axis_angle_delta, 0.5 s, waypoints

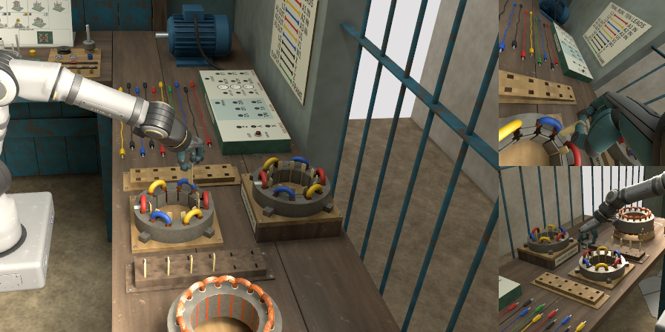R 524 42 928, 6 4 -100, 77 64 7, 0, tips 15 32 90, 16 44 91, 5 38 53. Base. Camera 373 -1055 1637, 22 82 -53, 97 -21 7

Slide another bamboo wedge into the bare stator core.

position: 0.0 0.1 -1.4; rotation: 0.28 -0.34 0.90 0.9; thumb: 0.1 0.5 -0.3; index: 0.1 -0.5 -0.3; middle: 0.0 0.0 0.0
base: 0.0 0.0 0.0
